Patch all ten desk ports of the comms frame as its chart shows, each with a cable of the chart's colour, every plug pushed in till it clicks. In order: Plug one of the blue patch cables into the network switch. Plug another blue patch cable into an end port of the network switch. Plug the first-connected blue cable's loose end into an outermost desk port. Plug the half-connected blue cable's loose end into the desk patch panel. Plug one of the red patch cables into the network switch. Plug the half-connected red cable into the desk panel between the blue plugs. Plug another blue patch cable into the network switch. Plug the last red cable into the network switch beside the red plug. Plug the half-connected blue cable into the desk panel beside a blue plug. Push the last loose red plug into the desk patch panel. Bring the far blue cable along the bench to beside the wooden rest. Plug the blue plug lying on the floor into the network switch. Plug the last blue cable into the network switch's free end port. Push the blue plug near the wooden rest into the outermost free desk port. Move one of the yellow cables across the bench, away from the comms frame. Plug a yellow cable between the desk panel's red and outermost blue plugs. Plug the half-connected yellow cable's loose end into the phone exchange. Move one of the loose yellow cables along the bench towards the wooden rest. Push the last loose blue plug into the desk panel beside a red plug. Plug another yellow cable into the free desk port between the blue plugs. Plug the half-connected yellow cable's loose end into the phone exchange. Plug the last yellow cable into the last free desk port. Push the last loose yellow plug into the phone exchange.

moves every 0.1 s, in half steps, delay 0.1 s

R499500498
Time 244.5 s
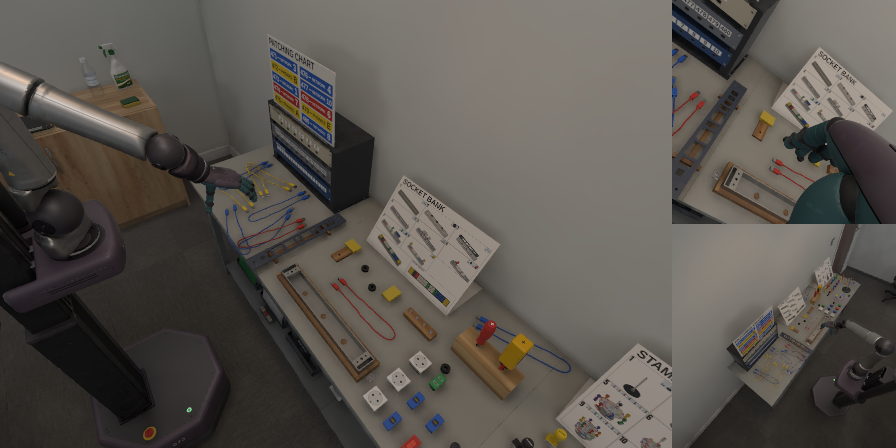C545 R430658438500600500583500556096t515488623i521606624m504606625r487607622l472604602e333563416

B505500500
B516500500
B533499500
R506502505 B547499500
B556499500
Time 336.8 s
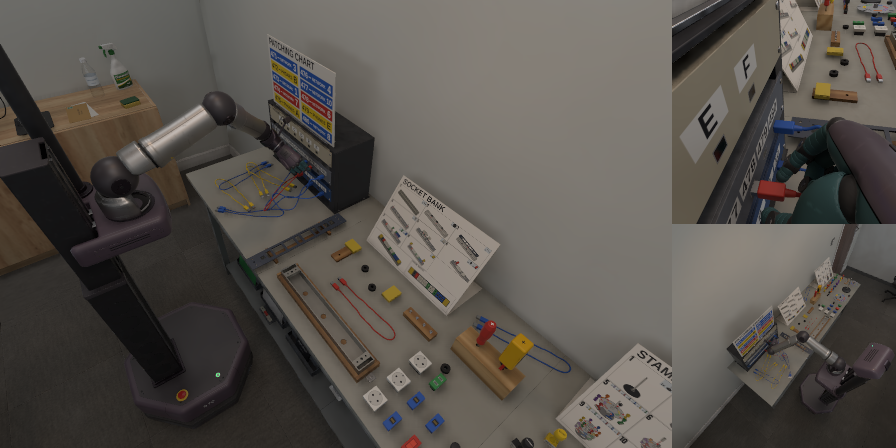C545 R473719565552579532552500415014t515526624i516567626m507543574r490541566l479539559e414624505

Rt500505500i500494500
hold
R498498499t500505500i500494500
Rt500504500i500498500
Rt500504500
Rt500504500
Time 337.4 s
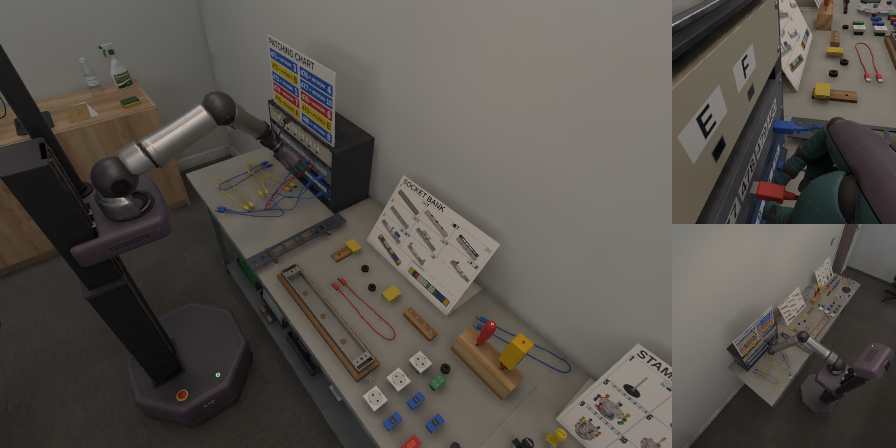C545 R472719565552579532552500414006t515532624i516562626m507543574r490541566l479539559e414624505

Rt500505500i500499499
Rt500505500
Rt500506498i501490498
Rt501517493i503478493m500500498r500500498l500500498
Rt503527487i506468486m500500497r500500497
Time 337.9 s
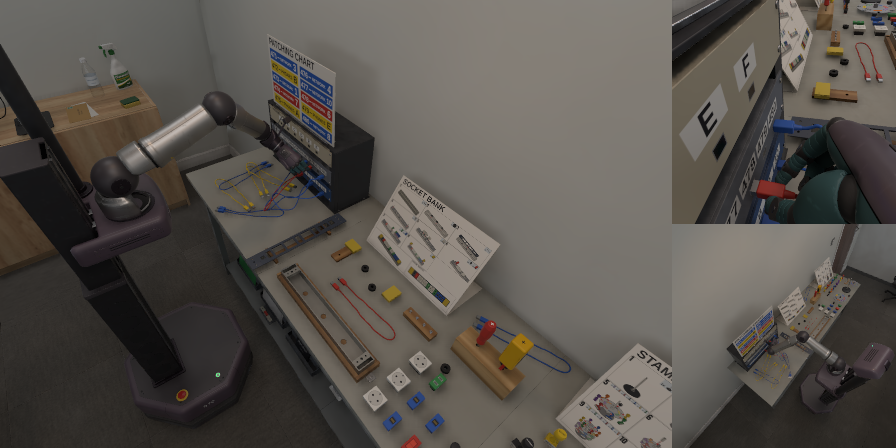C545 R472719565552579532552500415001t515537625i515562626m507543574r490541566l479539559e414624505

Rt504531485i507468484m500500497r500500497l500500497
Rt504531485i507468484m500500497r500500497
Rm500500497r500500497l501501498
Rm500500497r500500497l501501498
Rm500500497r500500497l500501498
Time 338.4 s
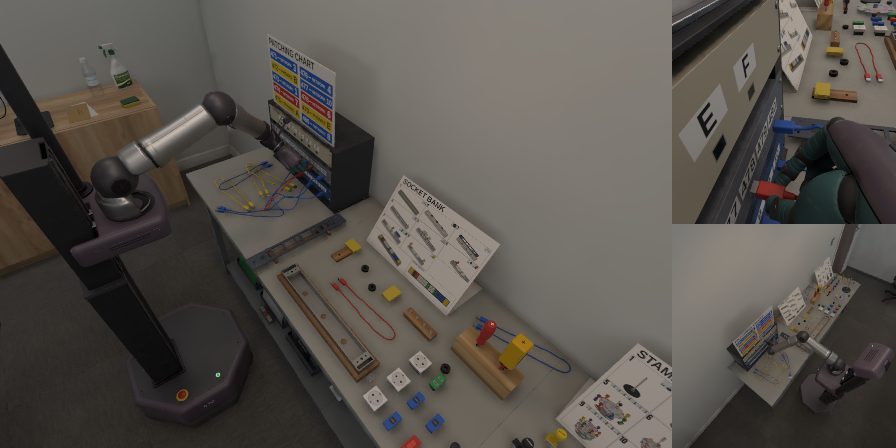C545 R472719565552579532552500414000t515537624i516560626m507544569r490541561l479540555e414624505

hold
Rm500500497r500501497l500500498
hold
R502498501m500500497l500501498
R506498505
R509500508m500501498r500501499l500501499
R509500510
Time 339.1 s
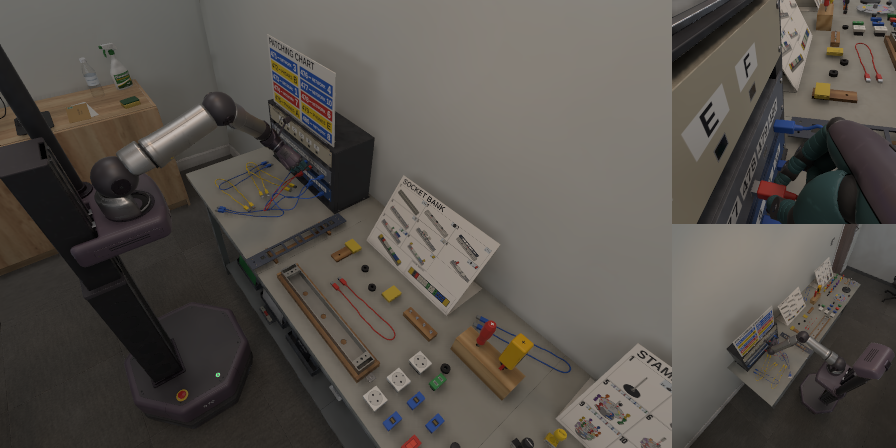C545 R473719565552580531552500414000t515538624i515560626m507544563r490542557l478542552e414625505

R512500511
R515498514
R517500516
R517500516
R515500514
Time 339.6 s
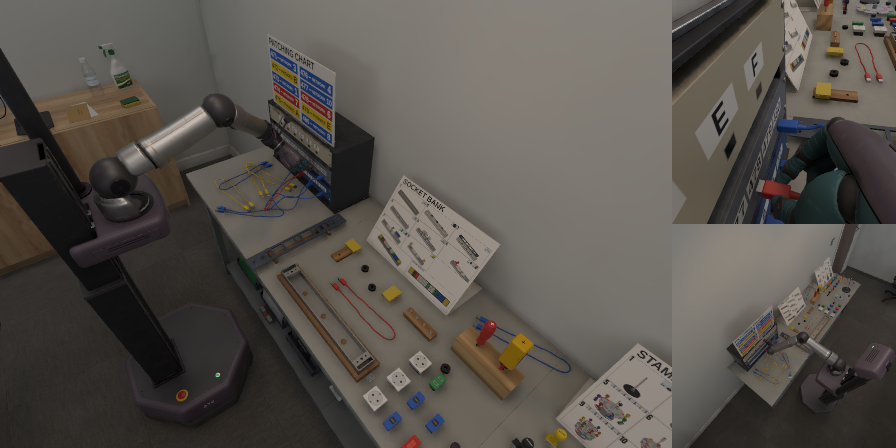C545 R473719566552580531551500414000t511540623i515562626m507545563r490542556l478542551e414626506

hold
hold
hold
R505500503t506519492i505474490
R499500496500500500500t502506498i501492498
R492500488500498500500t500499500i500501500
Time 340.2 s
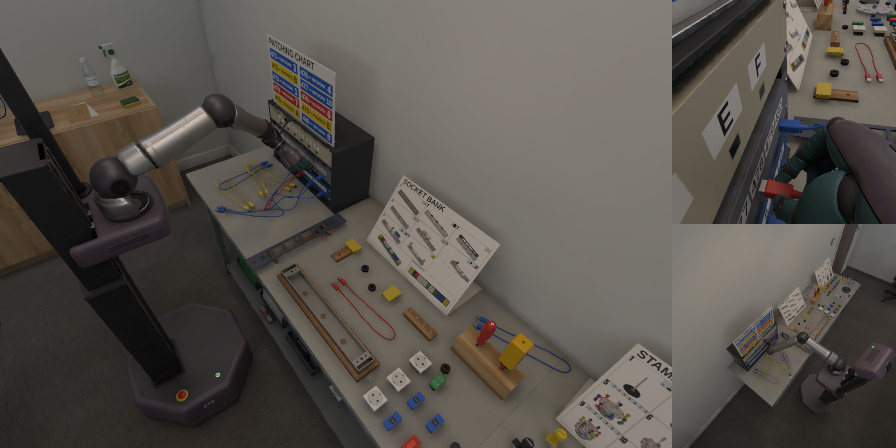C545 R473719566552580531551500414000t510541622i515563626m507545562r490542556l478542551e414627506

R486502481t500496500i500503500
R479502473502496499500t500494500i500504499m500500501
R476500469501496498500t503489501i500505499m500500502r500498503l500500503
R483498478t504490501i500502499m500499507r500498506l501498505
Rr500499505l501497504
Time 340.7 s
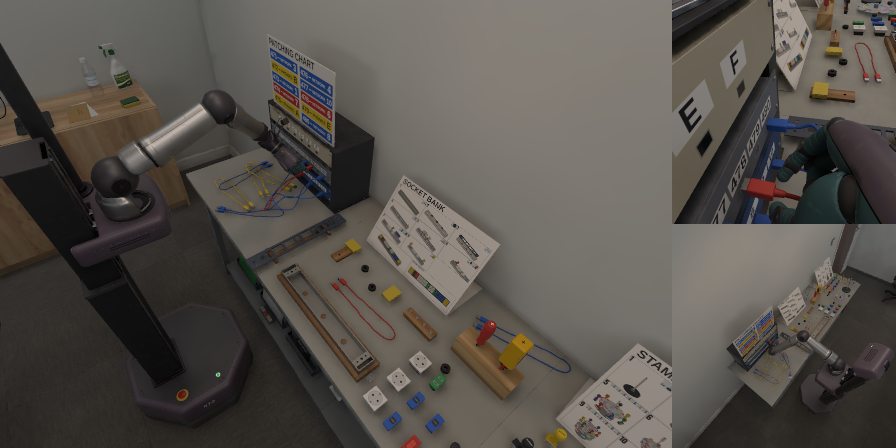C545 R470720563552579532553500415011t512531623i515569626m507545564r490541558l478542553e414623504

Rt502498501i500498500m499500506r500500503l501498504
Rr500500502
R499498496r500500502
Rt501505500i500494500m500500503r500500504l500500502
R499500496r500500503
R499502496t500504500i500494500
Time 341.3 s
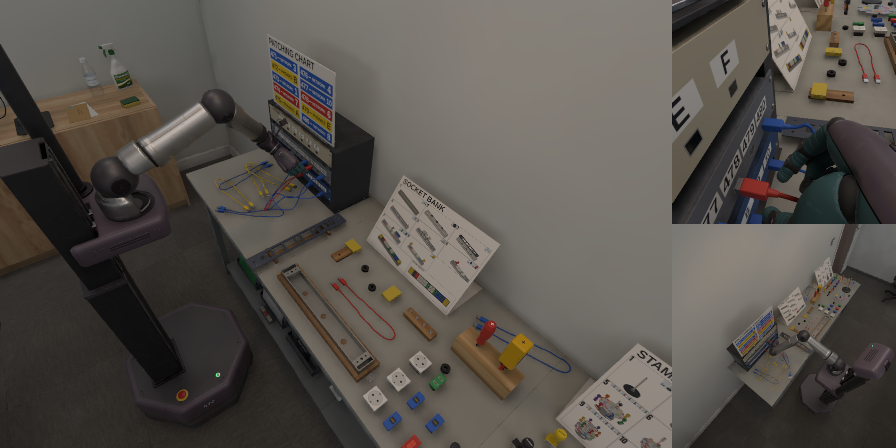C545 R470720562552579532553500415012t515528624i515566626m506544572r490540564l479539558e414622504

Rt500503500i501494500m500500501
Rt500503500i501494500
Rt500504500i501493500
Rt500504500i501494500
R502498499t500504500i501494499
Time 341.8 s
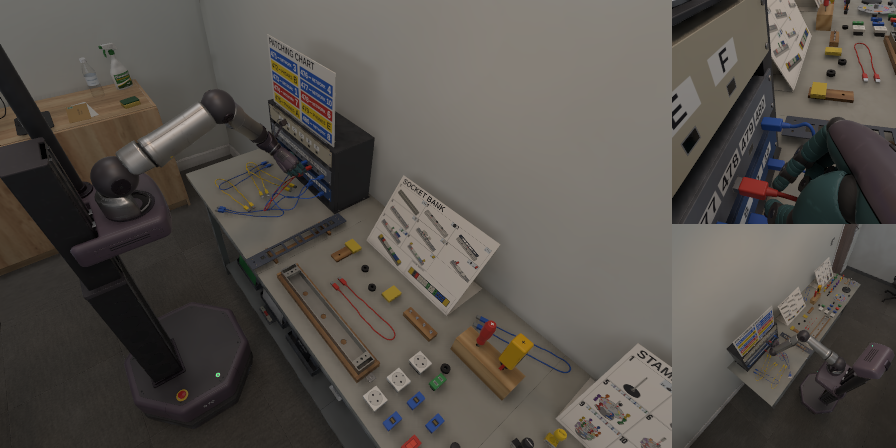C545 R470720562552579532553500415001t515534624i516557626m506544574r490540566l479539559e414622504

R505496503t500504500i500498499
R509496508t500503499i501493498
R511496509t501509497i502487496m500500498r500500498l500500498
R512498511t502513495i503481493m500500497r500500497l501500497
R510498514t503514495i503481493m500500497r500500497
